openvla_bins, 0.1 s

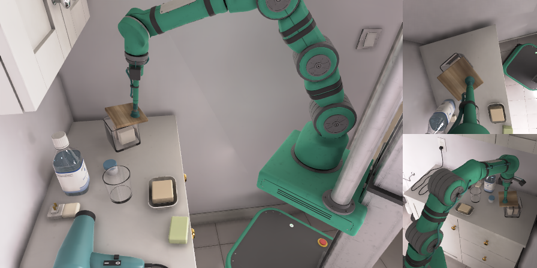R -231 -65 990, -16 77 62, 98 7 17, 0. Camera 703, 2 -79 -61

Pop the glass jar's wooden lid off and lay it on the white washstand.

137 132 122 128 123 135 0
